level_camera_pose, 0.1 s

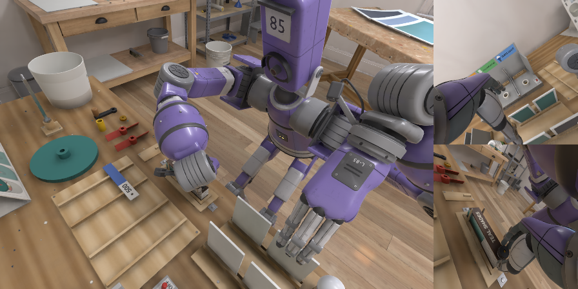R -6 568 401, 1 100 0, 24 0 97, 33, tips 15 23 124, 24 71 126, 6 71 126, -10 41 66. L 163 334 179, 0 100 0, 69 0 72, 96, tips 15 12 123, 21 -106 124, 4 -106 125, -13 -107 122. Base. Camera 632, 5 71 71, 100 -7 0
R498642350501600500524500597033t500500500i500500500m500500500r500500500 L541583295500600500569500572096t500500500i500500500m500500500r500500500 B500500500

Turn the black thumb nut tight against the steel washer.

R498642350500600500478500598033i500501500
